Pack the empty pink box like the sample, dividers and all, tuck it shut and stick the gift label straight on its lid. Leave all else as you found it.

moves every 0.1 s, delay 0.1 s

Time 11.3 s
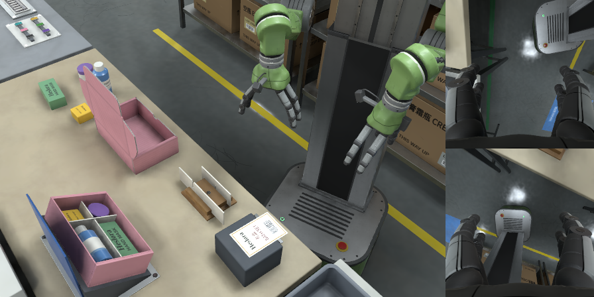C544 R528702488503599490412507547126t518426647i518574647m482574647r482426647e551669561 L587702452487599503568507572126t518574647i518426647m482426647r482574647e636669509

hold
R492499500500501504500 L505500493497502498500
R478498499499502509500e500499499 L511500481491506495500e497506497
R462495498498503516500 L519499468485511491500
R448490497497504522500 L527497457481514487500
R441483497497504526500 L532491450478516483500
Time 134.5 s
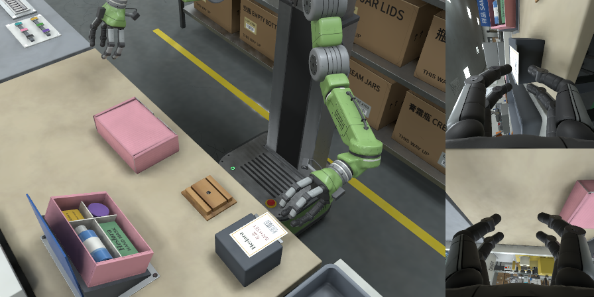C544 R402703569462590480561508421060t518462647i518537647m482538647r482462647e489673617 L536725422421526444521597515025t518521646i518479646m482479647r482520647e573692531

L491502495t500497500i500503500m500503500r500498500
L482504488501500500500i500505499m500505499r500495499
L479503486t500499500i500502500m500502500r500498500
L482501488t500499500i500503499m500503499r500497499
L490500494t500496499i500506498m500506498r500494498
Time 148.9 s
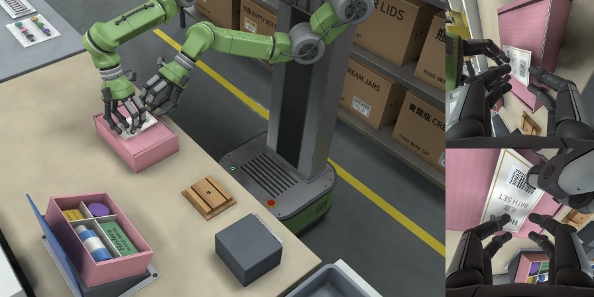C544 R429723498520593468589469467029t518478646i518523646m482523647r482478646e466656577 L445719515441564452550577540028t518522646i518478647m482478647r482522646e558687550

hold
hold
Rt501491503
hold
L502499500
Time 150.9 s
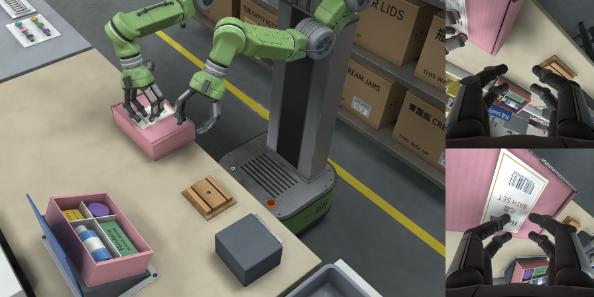C544 R439723511520593468589469467026t518480646i518523646m482523647r482478646e476666590 L477708482461585466587523457039t518528646i518472647m482472647r482528647e561681544

R473502486 L514491466492522485500
R472501480t500492502 L514492466493522486500
R474502479t500491502 L514492468493521487500
R479501478 L512493474495518489500
R486500478 L508494482497513492500
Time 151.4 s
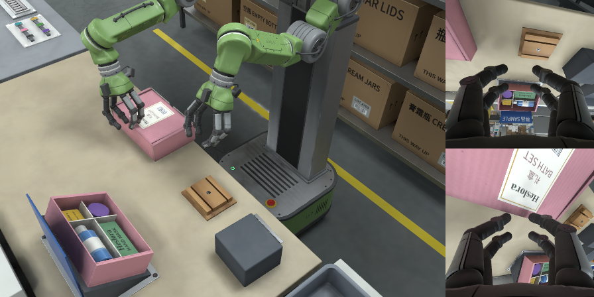C544 R427724502521593469589469467031t519476647i518523646m482523647r482478646e466658580 L484704466469590469568498427039t518528646i518472647m482472647r482528647e555678537

R500497476t499502500 L505496491498507496500
R514497477499500501500t499504499
R522498485
R526499495
R527500509 L500499502
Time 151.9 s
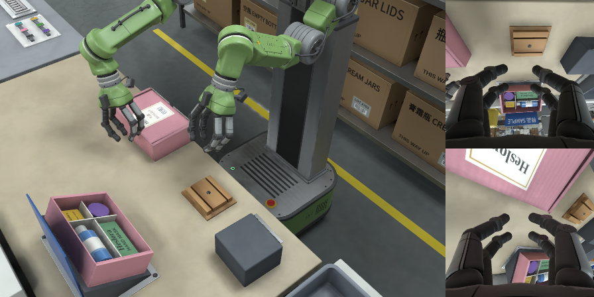C544 R430723491521593469589469467030t518476647i518523646m482523647r482478646e463651571 L485703462471591470561493421039t518528646i518472647m482472647r482528647e553676533

R526500519
R526500523
R527501524
R525501522e519519521
R521501519t501501500
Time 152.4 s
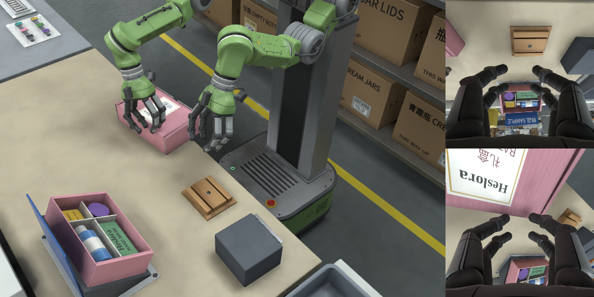C544 R445723500520593468589469467030t518477646i518523646m482523647r482478646e476663582 L485703462471591470561493421039t518528646i518472647m482472647r482528647e553676533

R513501512
hold
hold
hold
R500489501t500499501
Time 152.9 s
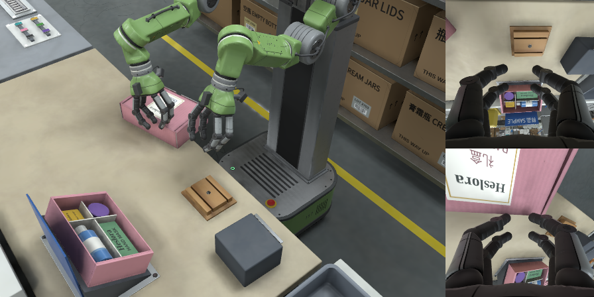C544 R449724504520593468589469467028t519478646i518523646m482523647r482478646e480667587 L485703462471591470561493421039t518528646i518472647m482472647r482528647e553677533

R500478502t500495501i500503500m500503500r500497500
R497476506500502501500t500493501i500505501m500505500r500494501
R494481512501504502500t500495500r500495500
R486486524501509504500i500503500
R478489534501513506500
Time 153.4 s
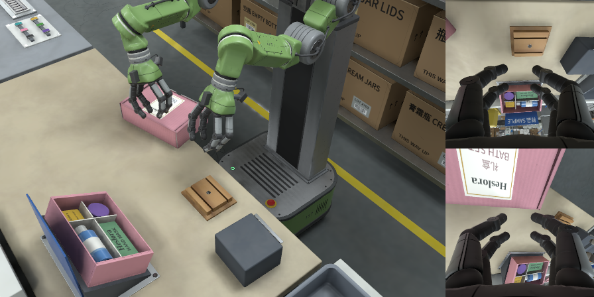C544 R445714509515593468588472460039t519472647i518527647m482528647r482473647e482665591 L485703462471591470561493421039t518528646i518472647m482472647r482528647e553677533

R475491541501515507500
R473491543501516508500
R473490543501515508500
R473489542502514508500
R473489542502512509500
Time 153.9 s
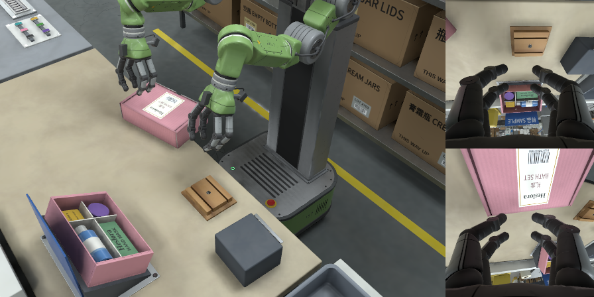C544 R432709529495594468578483439040t519472647i518528646m482528647r482472646e486668603 L485703463471591470561493421039t518528646i518472647m482472647r482528647e553677533

R473490542501511510500
R474490542501510510500
R475490540501510510500
R480492533501509509500
R486494523500508507500
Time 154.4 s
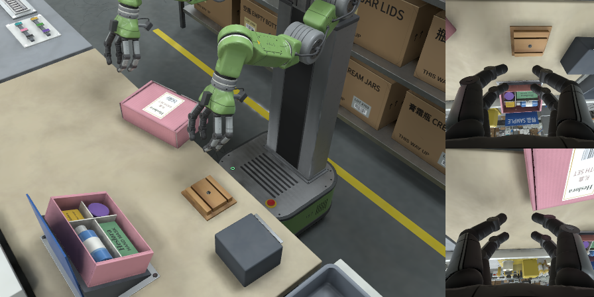C544 R416703552470592473564498424040t519472647i518528646m482528647r482472646e492671615 L485703463471591470561493421039t518528646i518472647m482472647r482528647e553677533

R493497512500505504500
hold
hold
R501499500
hold
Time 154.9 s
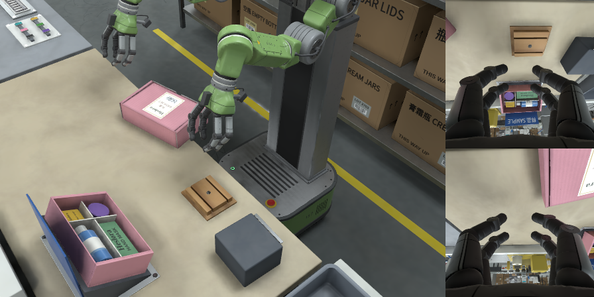C544 R414703555466590474561500421040t519472647i518528646m482528647r482472646e493672616 L485703462471591470561493421039t518528646i518472647m482472647r482528647e553677533

hold
L499500514495500502500t500506500i500494500m500494500r500506500
L498502529491499503500t500511500i500489500m500489500r500511500
L497503543488499504500t500516500i500484500m500484500r500516500
L496503551485500504500t500517500i500482500m500482500r500518500
L495504554484500503500t500518500i500481500m500481500r500518500
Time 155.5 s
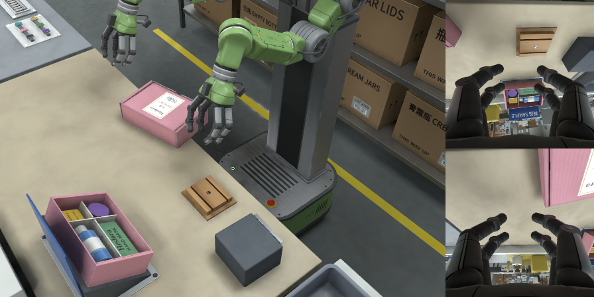C544 R414703555466591474561500421040t519472647i518528646m482528647r482472646e493672616 L484704473468585459562486423059t518538647i518463647m482463647r482538647e560681543

L496505554485500503500t500514500i500485500m500485500r500515500
L497506553487500504500
L498507552488500504500
L499508552490500504500
L500509552492500504500
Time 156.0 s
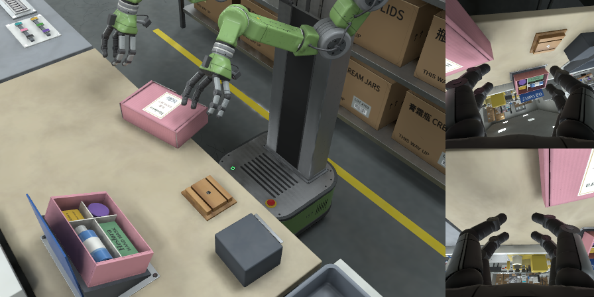C544 R414703555466590474561500421040t519472647i518528646m482528647r482472646e492672616 L482707504463568436564469430099t518558647i518443647m482443647r482558647e580685551

L502512551497501504500
Re499504499 L503516549502501503500e503499495
L504520547508501503500
L504523546511502503500
L503526545513502503500
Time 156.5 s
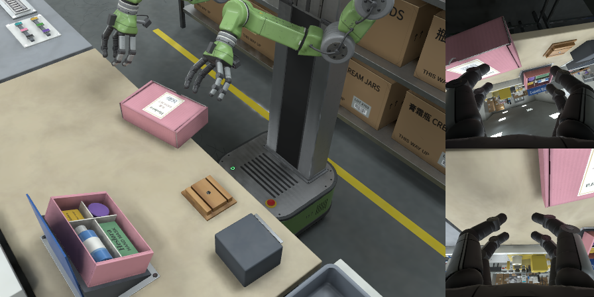C544 R414703555466590474561500421040t519472647i518528646m482528647r482472646e492673615 L483715531457565438565475429099t518558647i518443647m482443647r482558647e582685546

L502529542515502503500
L498533536516502503500
L495536528514502503500
L491533515510501502500
L490527503506501500500
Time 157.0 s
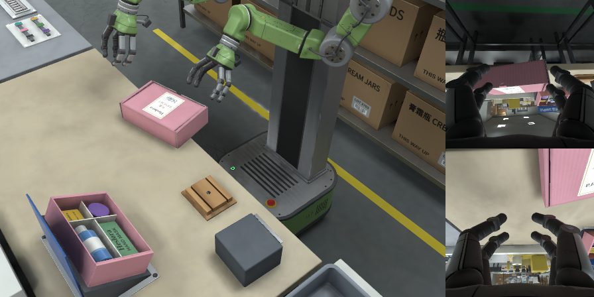C544 R414703555466590474561500421040t519472647i518528646m482528647r482472646e492673615 L482730549451574455564495423099t518558647i518442647m482442647r482558647e582687544

L494516499
L498505500501500500500
L501500500
hold
hold
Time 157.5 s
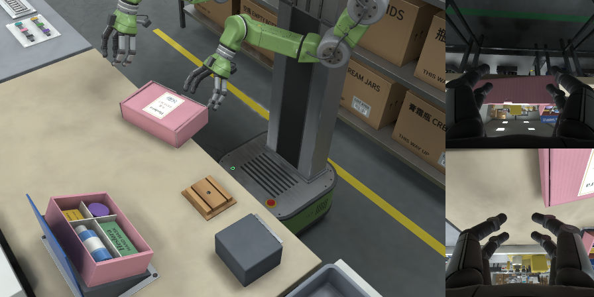C544 R414703555466590474561500421040t519472647i518528646m482528647r482472646e492673615 L479738550451576459564499423099t518558647i518442647m482442647r482558647e581688545

hold
L495500496
L491500491501501500500
L490499490
L490498491500500501500
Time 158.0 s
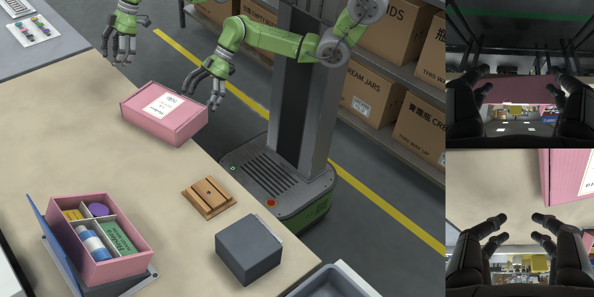C544 R414703555466590474561500421040t519472647i518528646m482528647r482472646e492673615 L477738548451577460563500423099t518558647i518442647m482442647r482558647e580689546

L490499492
R501499499500499500500t500504500i500498500m500497500r500502500 L490499491
R502500488500495497500t500505500i500495500m500495500r500505500 L488499490
R502501474499491494500 L488499489
R502502461498487492500t500506498i500492498m500491498r500508498 L487499488r500499500
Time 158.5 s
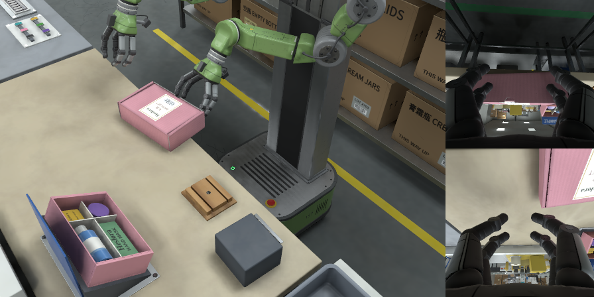C544 R414703552470591472565498424033t519476647i518525646m482525647r482475646e489671612 L470738542450577459563500423099t518558647i518442647m482442647r482559647e575689549

R503503454497485490500t500501500i500499500m500499500r500501500 L486499488
R503504451497482489500 L485499487
R504505450497480489500r500498501 L485500486
R504506450499481489500 L484499485
R506507450500483489500 L483499484
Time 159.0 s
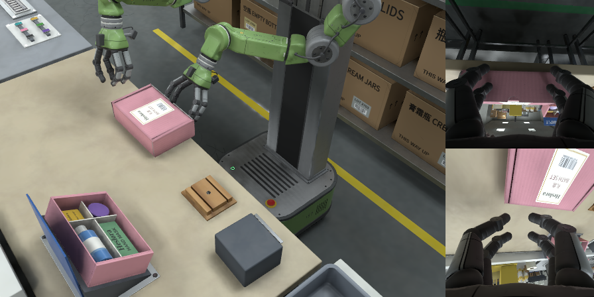C544 R416706526499593464583481448030t519477647i518523646m482523647r482477646e472662596 L462738535450577460563500422099t518558647i518442647m482442647r482558647e569690550

R508509451501486490500 L481499483
R509513454501488492500 L481499483
R509516465500492496500 L485499486
R509517478499496498500 L489499490
R506511491 L494498495
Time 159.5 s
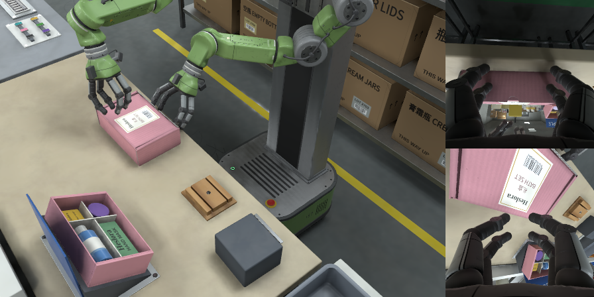C544 R420713503520593469589469466030t519477647i518523646m482523647r482477646e461651578 L452737526450577460563500422099t518558647i518442647m482442647r482558647e560690550

R503503498
Lm500500499
hold
hold
Lm500500501
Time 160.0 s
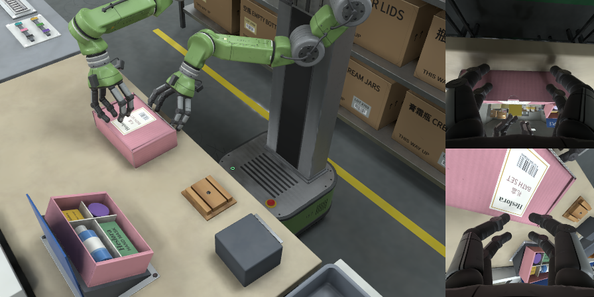C544 R421715501520592468589469467030t519477647i518523646m482523647r482477646e462652578 L451737526450577460563500422099t518558647i518442647m482442646r482558647e560690550

R500500500 Lm500500501
hold
R501500501
R501500501
hold
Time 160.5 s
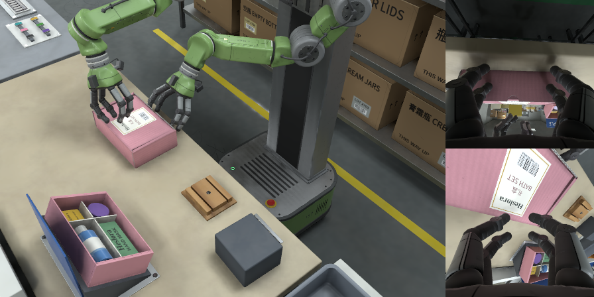C544 R421716501520592468589469467030t519477647i518523646m482523647r482477646e461652578 L451737525450577460563500422099t518558647i518442647m482442647r482558647e560690550

hold
R498508505501499500500
R496516509
R497518508
R500515505
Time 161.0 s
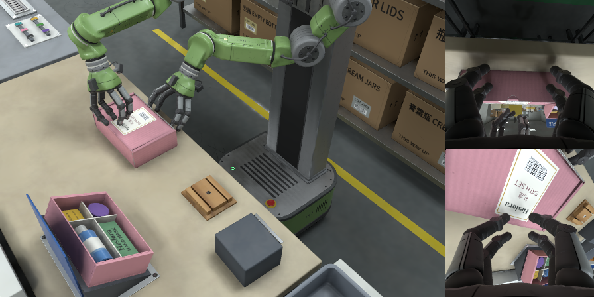C544 R420720503521593469589469467030t519477647i518523646m482523647r482477646e460652578 L451737525450577460563500422099t518558647i518442647m482442647r482558647e560690550

R508508507500500500500
R516504513
R522504517
R524504519t500497501
R524503519
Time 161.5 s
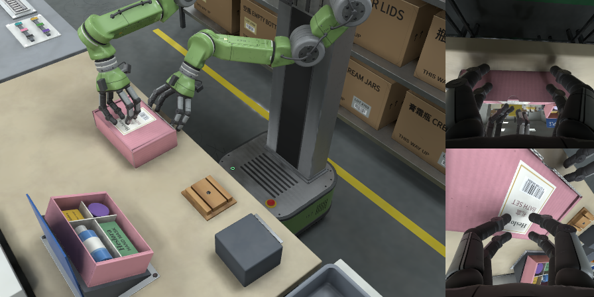C544 R426723509520593469590470467028t518479646i518523646m482523647r482477646e465659583 L451737525450577460563501422099t518558647i518442647m482442647r482558647e560690550

R524503519t500496501
R524503518
R524503516
R522503504t501496501
R518503491
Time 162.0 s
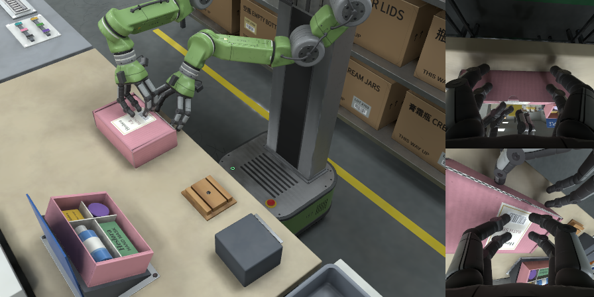C544 R438723517520593469590470467030t518477646i518523646m482523647r482477646e477667593 L451737526450577460563500422099t518558647i518442647m482442647r482558647e560690550

R506503483
R494502481
R485502481
R480502481
R479501482t499495502
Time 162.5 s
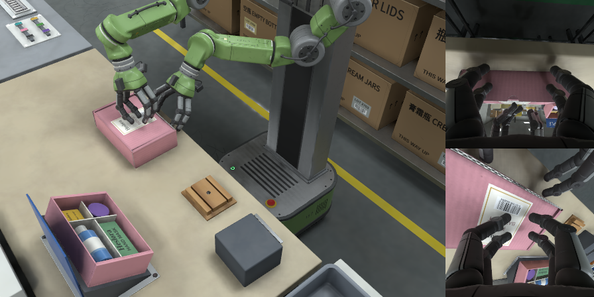C544 R434723507521593470589469467027t519480645i518523646m482523647r482477646e471662585 L451737525450577460563500423099t518558647i518442647m482442647r482558647e559690550

R479501483t499493503
R482501483
R487501482t499491503
R499501482
R512502485t499490503
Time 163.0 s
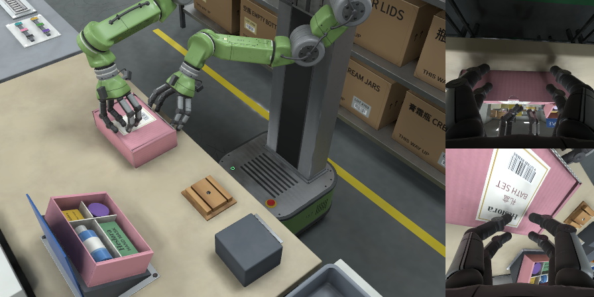C544 R426723498521593470589469467028t518478646i518523646m482523647r482477646e463653574 L451737526450577460563500423099t518558647i518442647m482442647r482558647e560690550

R520504497
R525505510
R526506518
R526506520t501497501
R525506521
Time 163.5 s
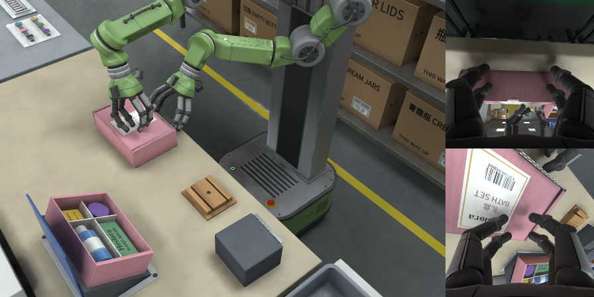C544 R437722501520593469590470467033t517474648i518523646m482523647r482477646e472660581 L451737525450577460563501422099t518558647i518442647m482442647r482558647e560690550

R524506520t502498500
R523506518t502499500
R520505516
R513504510t501499501
R506504505
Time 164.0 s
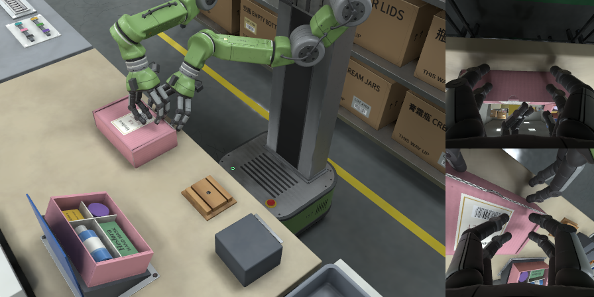C544 R446723509520593469590470467031t519476647i518523646m482523647r482477646e480666589 L451737525450577460563500422099t518558647i518442647m482442647r482558647e560690550

hold
hold
R502491501 L509494505
R502479502t501495500i500503500m500503500r500497500 L517487510
R498475507498502501500t500495499i500505500m500505500r500495500 L521480509500500499500
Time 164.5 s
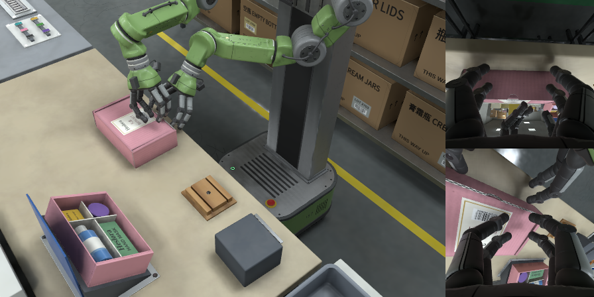C544 R446719509521593469589469467033t519474648i518523646m482523647r482477646e480665590 L454735527450577460563501422099t518558647i518442647m482442647r482558647e563690550

R493481516497504503500t499497499 L523475505
R484486528495507505500t499499500 L528470500502500500500
R477489539493509507500 L533469497504500501500
R473490545493510508500t500501500 L530473497504500503500
R473489546494511508500 L523481498503500504500
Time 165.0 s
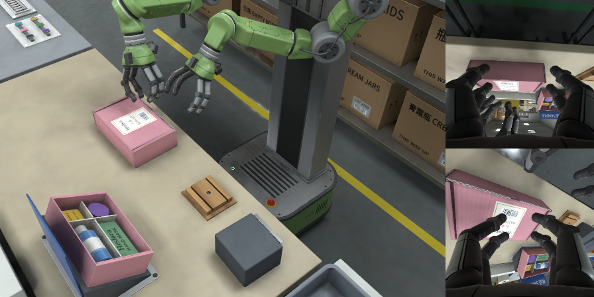C544 R438712523509591459588474460040t518471647i518528646m482528647r482472646e484668601 L468721528449578463563504422099t518558647i518442647m482442647r482558647e574687550

R473489546496511508500 L513490498
R473489545500511508500
R473489544503511507500
R474489542504511507500
R479490536504510507500
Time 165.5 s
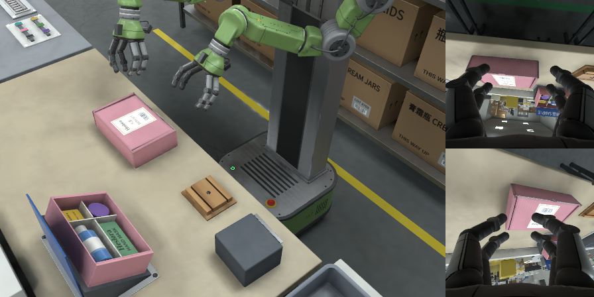C544 R421705549485589458580486441040t518472647i518528646m482528647r482472646e492671617 L472718527447577465563508422099t518558647i518442647m482442647r482558647e581685550

R486492526502508506500
R493495514501505503500
hold
hold
hold
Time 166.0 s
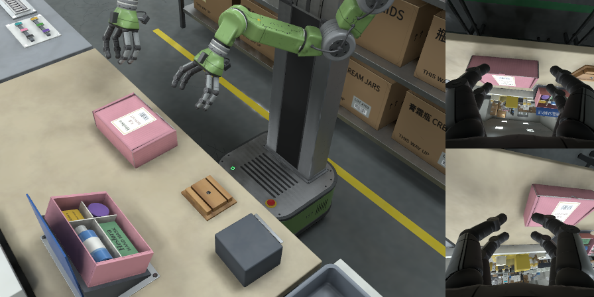C544 R417703556477589461575491435040t518472647i518528646m482528647r482472646e493671619 L472718527447577464563507422099t518558647i518442647m482442647r482558647e581685550

hold
hold
hold
hold
hold
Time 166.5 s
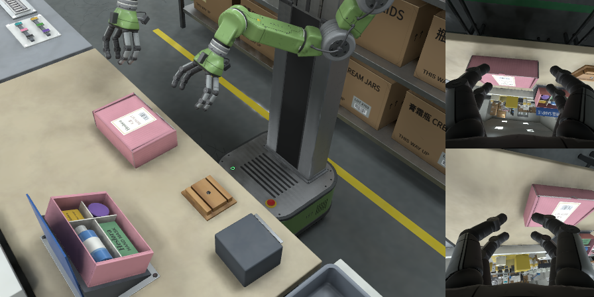C544 R417703556477589461575491435040t518472647i518528646m482528647r482472646e493671619 L472717527447577464563507422099t518558647i518442647m482442647r482558647e581685550

hold
hold
hold
hold
hold
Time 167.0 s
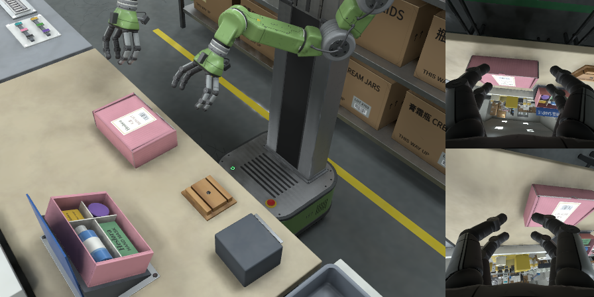C544 R417703556477589461575491435040t518472647i518528646m482528647r482472646e493671619 L472718527447577464563507422099t518558647i518442647m482442647r482558647e581685550

done
